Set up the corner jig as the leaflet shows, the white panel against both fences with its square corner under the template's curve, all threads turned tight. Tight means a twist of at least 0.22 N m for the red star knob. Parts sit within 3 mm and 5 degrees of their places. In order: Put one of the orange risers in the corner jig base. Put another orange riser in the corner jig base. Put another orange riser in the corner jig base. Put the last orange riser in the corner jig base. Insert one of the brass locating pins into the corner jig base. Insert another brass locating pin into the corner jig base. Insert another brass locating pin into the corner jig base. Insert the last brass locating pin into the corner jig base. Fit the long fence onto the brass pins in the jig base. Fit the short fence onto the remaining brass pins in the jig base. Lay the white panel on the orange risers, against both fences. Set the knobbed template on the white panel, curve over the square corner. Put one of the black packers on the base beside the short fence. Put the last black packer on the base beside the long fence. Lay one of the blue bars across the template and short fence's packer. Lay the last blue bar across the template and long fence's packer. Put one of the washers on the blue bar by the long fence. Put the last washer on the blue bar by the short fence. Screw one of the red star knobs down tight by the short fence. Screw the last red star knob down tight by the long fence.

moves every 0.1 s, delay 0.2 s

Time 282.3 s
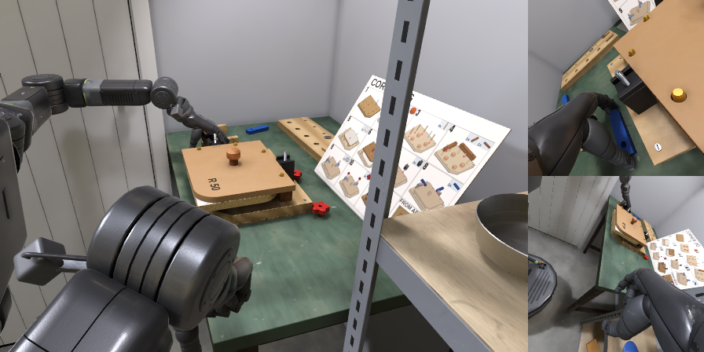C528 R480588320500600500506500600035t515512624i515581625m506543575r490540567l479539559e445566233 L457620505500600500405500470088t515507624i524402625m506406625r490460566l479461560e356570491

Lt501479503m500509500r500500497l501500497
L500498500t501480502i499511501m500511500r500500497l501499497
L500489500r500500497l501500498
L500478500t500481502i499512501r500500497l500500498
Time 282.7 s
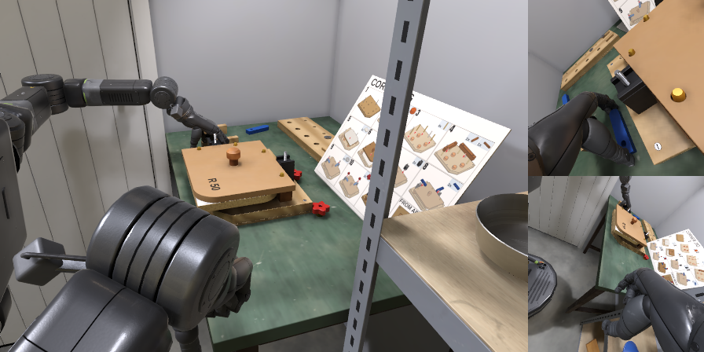C528 R480588320500600500506500600035t515512624i515581625m506543575r490540567l479539559e445566233 L457620505500600500405500470082t515503626i524405626m505406625r490460563l479461557e356570491

L500467499500501499500m501508499r500500497l500500498
L500460498500502500500
L502456496500507500500m502508499r500499497l500499498
L503458493500513500500
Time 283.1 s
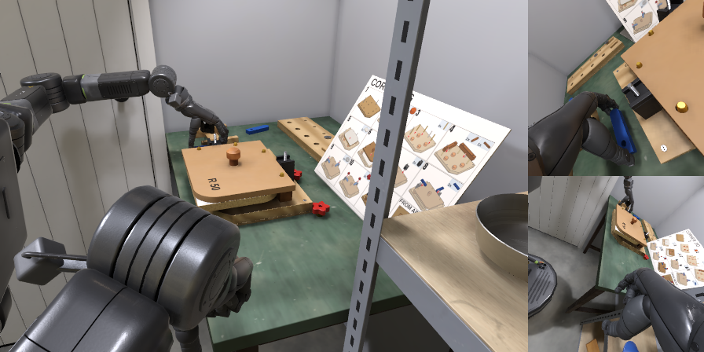C528 R480588320500600500506500600035t515512624i515581625m506543575r490540567l479539559e445566233 L457610505500600500404501471081t515503626i525405626m505408626r490460559l479460554e356569491

L503466491500517500500
L504476491500518500500i497512501r499499499l500499499
L504483491500518500500e512497503
L504486491500518500500e513496502
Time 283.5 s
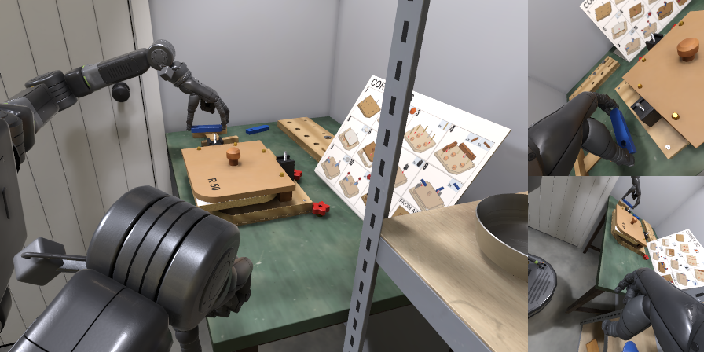C528 R480588320500600500506500600035t515512624i515581625m506543575r490540567l479539559e445566233 L459594502500600500400500491081t515503626i525405626m506408625r490459557l479459552e360569492

L504488491500518500500r500498499e511498501
L504491490500519500500e512499501
L503492490500518500500
L504492491500518500500
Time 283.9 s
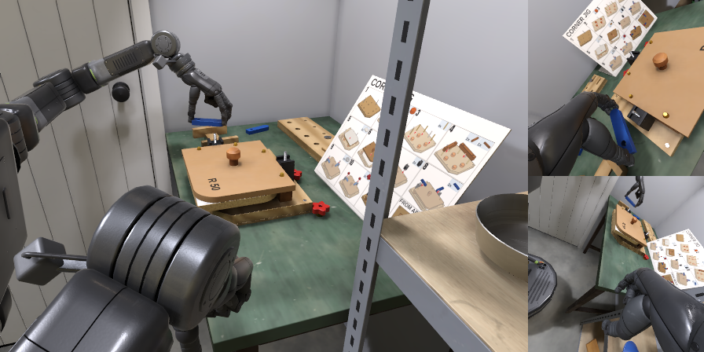C528 R480588320500600500506500600035t515512624i515581625m506543575r490540567l479539559e445566233 L460589499500600500402500518081t515503626i525405626m505408625r490457556l478459551e365568492

L504493491500518500500
L504494490500518500500
L504495490500518500500
L503494491500518500500
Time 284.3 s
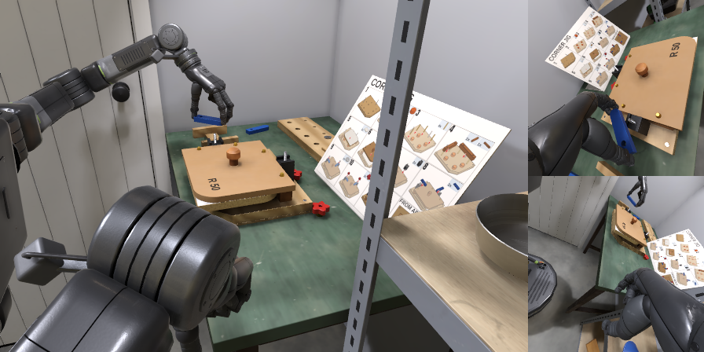C528 R480588320500600500506500600035t515512624i515581625m506543575r490540567l479539559e445566233 L462586495501600500410500544081t515503626i525405626m505408625r490457556l478459551e372568493

L503494491500518501500
L504495491500518501500
L504495490500518500500
L503495490500518500500
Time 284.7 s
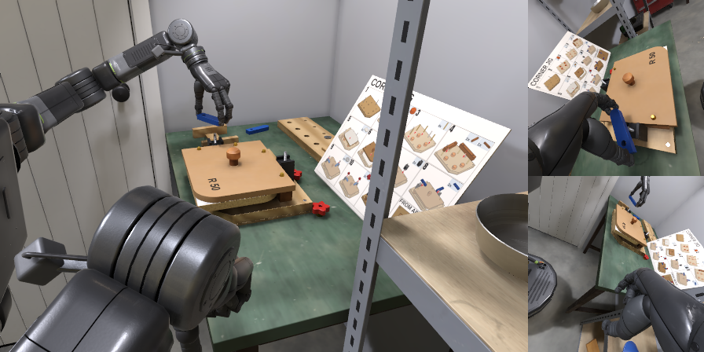C528 R480588320500600500506500600035t515512624i515581625m506543575r490540567l479539559e445566233 L464585491500600500426500567081t515503626i525405626m505408625r490457556l478459551e379567492

L503494491500518500500e520495497
L503495491500518500500e518495496
L503497491500518500500e519496496
L503501491500517500500t502481502i496512501m502508500
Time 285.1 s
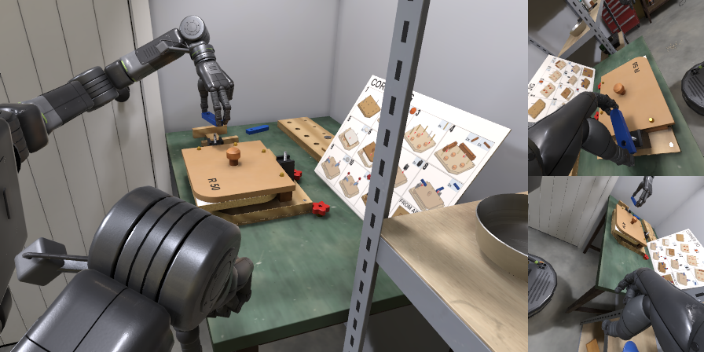C528 R480588320500600500506500600035t515512624i515581625m506543575r490540567l479539559e445566233 L466583487500600500446500584081t515503626i525405626m505408625r490457556l478459551e388566491

L503509492500514501500
L502515494500511501500
L500518497500506500500
L498516499
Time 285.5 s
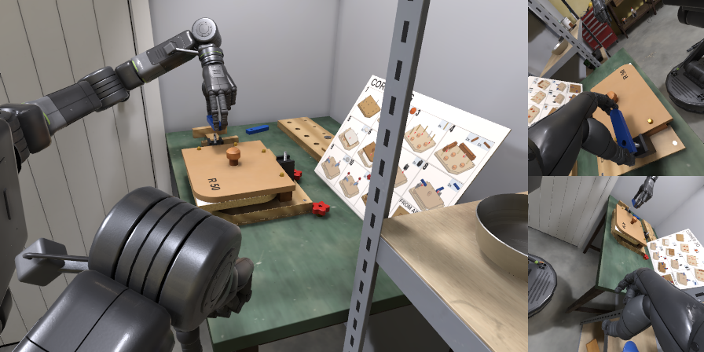C528 R480588320500600500506500600035t515512624i515581625m506543575r490540567l479539559e445567233 L467585484500600500467500595081t516503626i524405626m505408626r490457556l478459551e395566489

L498509499t500482502i497513501
hold
hold
Lt499482502l501501502
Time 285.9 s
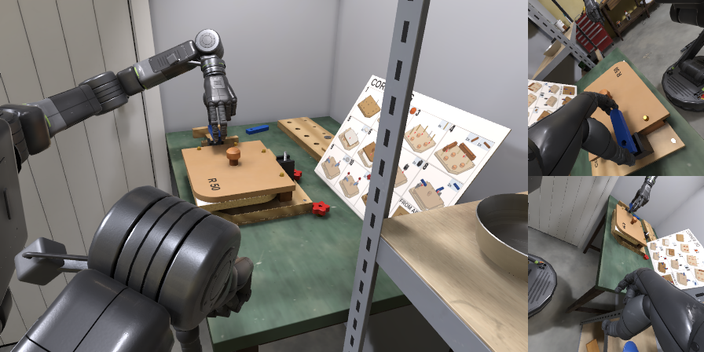C528 R480588320500600500506500600035t515512624i515581625m506543575r490540567l479539559e445567233 L467591483500600500471500596081t516503626i524405626m505408626r490457556l478459551e395569489

Li497511501
Ll501501502
Lt500482502l501502501
Lt501482502
Ll501502501
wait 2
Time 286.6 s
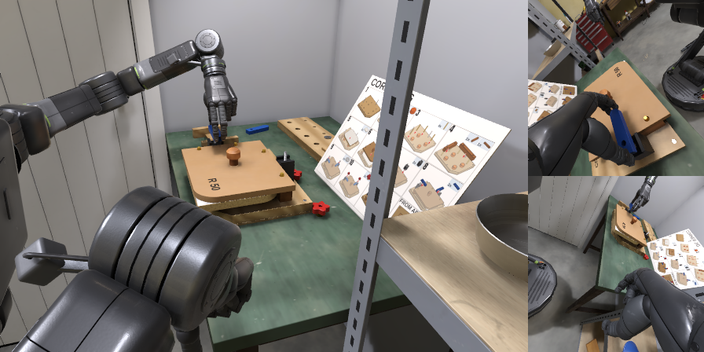C528 R480588320500600500506500600035t515512624i515581625m506543575r490540567l479539559e445567233 L467591483500600500471500596081t515503626i524405626m505408626r490457556l479461553e395569489

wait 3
L498499500
hold
hold
L499498499
hold
hold
L501498499
L502498499500499499500
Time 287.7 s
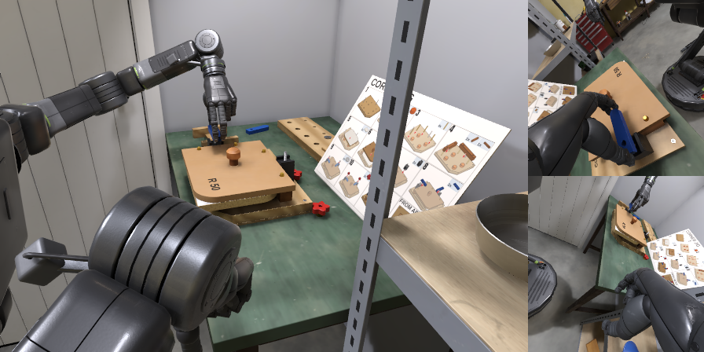C528 R480588320500600500506500600035t515512624i515581625m506543575r490540567l479539559e445567233 L467591483500600500471500596081t515503626i524405626m505408626r490457556l479462554e394569490

L501499499
hold
L499500499
L499502499
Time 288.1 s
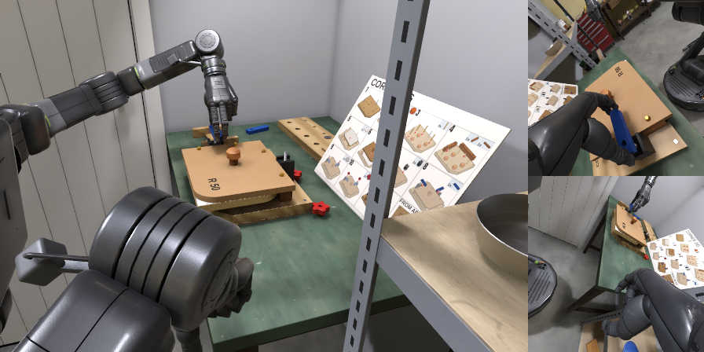C528 R480588320500600500506500600035t515512624i515581625m506543575r490540567l479539559e445567233 L468591483500600500470500595081t515503626i524405626m505408626r490457556l479462554e395569489

L499502500
L499501500
L499501500
L499501499
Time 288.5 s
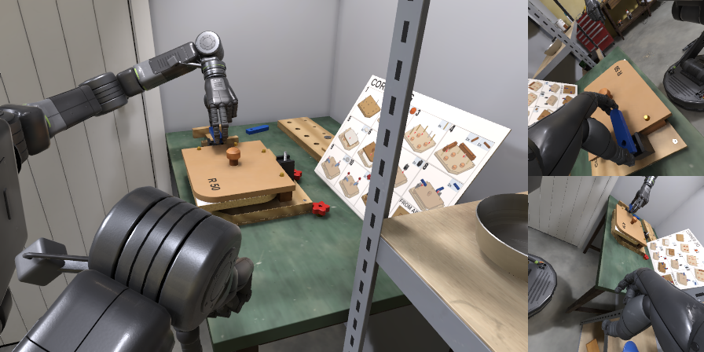C528 R480588320500600500506500600035t515512624i515581625m506543575r490540567l479539559e445567233 L468592483500600500470500595081t515503626i524405626m505408626r490457556l479462554e394569490

L499501499
L499501499
L499502499
L499503500
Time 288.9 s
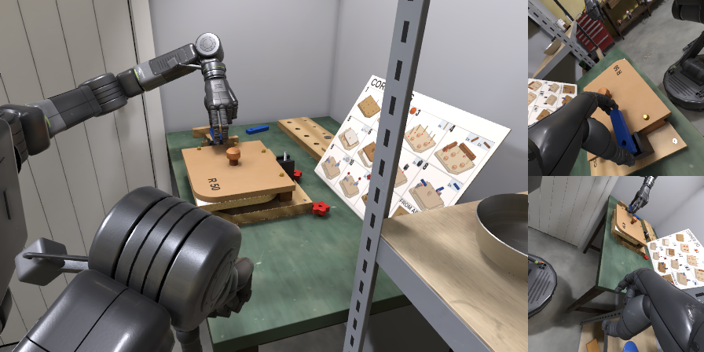C528 R480588320500600500506500600035t515512624i515581625m506543575r490540567l479539559e445567233 L468594483501600500470500595081t515503626i524405626m505408626r490457556l479462554e394570490

L499503500
L499503499
L499503499
L499503500
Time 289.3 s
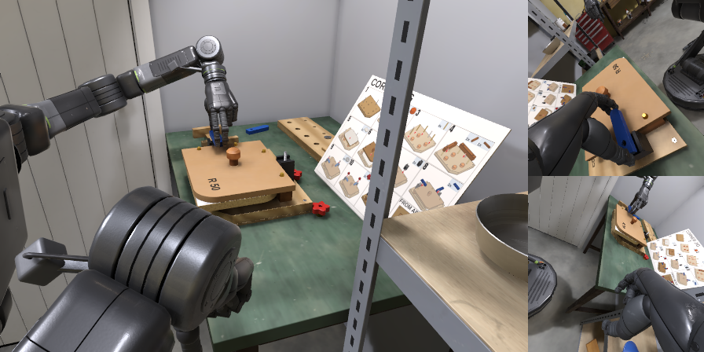C528 R480588320500600500506500600035t515512624i515581625m506543575r490540567l479539559e445567233 L468595483500600500470500595081t515503626i524405626m505408626r490457556l479462554e394570490

L499504500
L499504499
L499503499
L499498500
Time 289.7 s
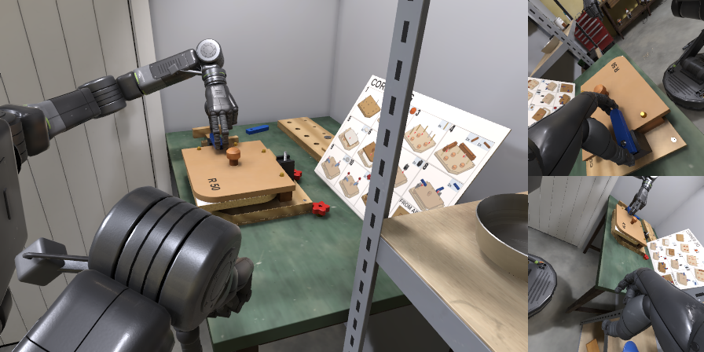C528 R480588320500600500506500600035t515512624i515581625m506543575r490540567l479539559e445566233 L468597483501600500470501595081t515503626i524405626m505408626r490457556l479462554e393571490

hold
hold
L499499499
hold
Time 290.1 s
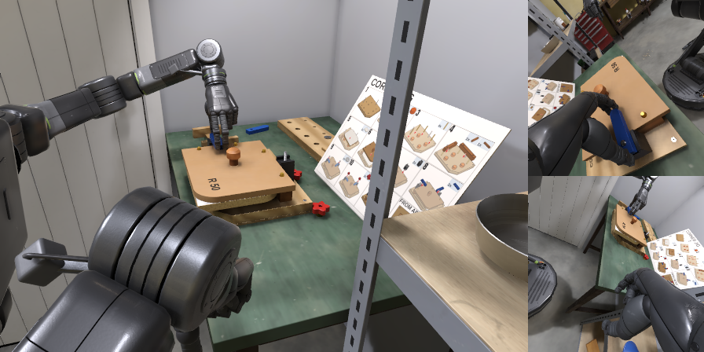C528 R480588320500600500506500600035t515512624i515581625m506543575r490540567l479539559e445567233 L468597483500600500470500595081t515503626i524405626m506408626r490457556l479462554e393571490

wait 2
L500499500
L501499500
L500499499
L498499499
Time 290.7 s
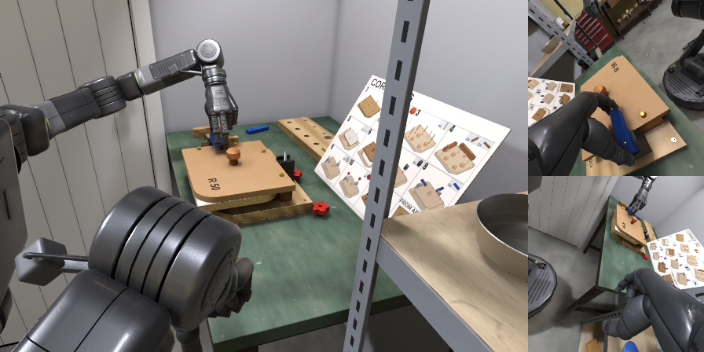C528 R480588320500600500506500600035t515512624i515581625m506543575r490540567l479539559e445566233 L468598483501600500470500595081t515503626i524405626m506408626r490457556l479462554e393571490

L496500499
hold
L499499499
L500499499
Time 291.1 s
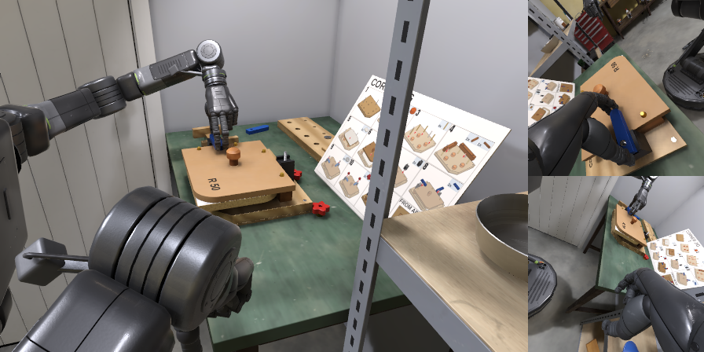C528 R480588320500600500506500600035t515512624i515581625m506543575r490540567l479539559e445566233 L468598483501600500470500595081t515503626i524405626m506408626r490457556l479462554e393571490

L500501499
L499503500
L499503500
L499503500
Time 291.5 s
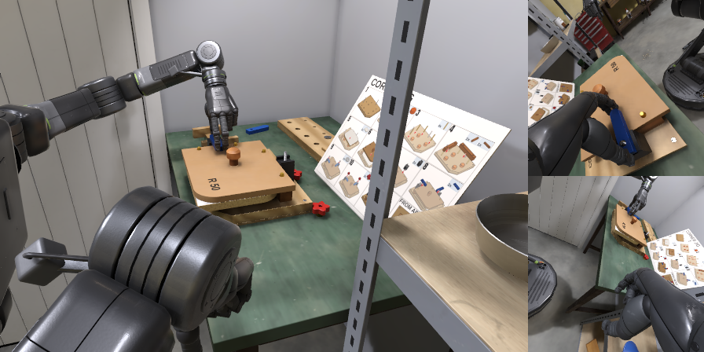C528 R480588320500600500506500600035t515512624i515581625m506543575r490540567l479539559e445566233 L468598483500600500470500595081t515503626i524405626m506408626r490457556l479462554e393572490

hold
L499499500
hold
hold
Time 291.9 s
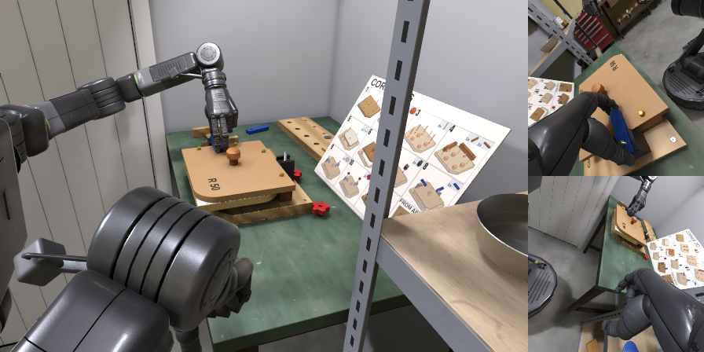C528 R480588320500600500506500600035t515512624i515581625m506543575r490540567l479539559e445566233 L468599483501600500470500595081t515503626i524405626m506408626r490457556l479462554e393572490

hold
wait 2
R497498500 Lt500483502l500500501
R488491502 L499499499t500492502i499505501m501504500
R478482504 L499498499t500501500i500499500m500499500l501500500
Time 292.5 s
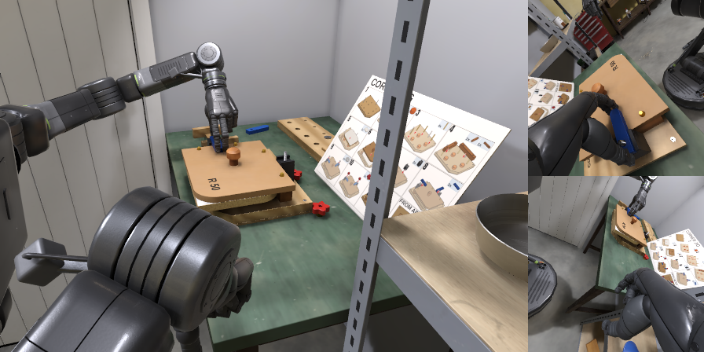C528 R480588320500600500506500600035t515512624i515581625m506543575r490540567l479539559e445567233 L468599483501600500470500595081t516503626i524405626m506408626r490457556l479462554e393572490

R468475506 Ll500500499
R460471508 Lt500501500i500498500m500498500
R457468509 Lt500501500i500498500m500498500
R456467508 L499496500t500502499i500497500m500496500l501500500
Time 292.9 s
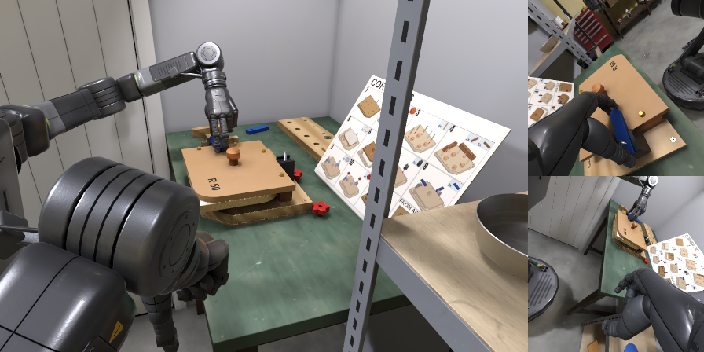C528 R472582321501600500506500600035t515512624i515581625m506543575r490540567l479539559e444565233 L468599483500600500470500595085t515505625i525404626m505407626r490457556l479462554e393572490

R459469508500500501500 L500485500t500504499i499497500m500490500r500501502l501500503
R464475507 L501473498500499500500t500505499i499496500m501491500r500502506
R475491504 L505467489500494500500i499496499r500502504
R486507502 L510467479500489500500r500503504l500500502
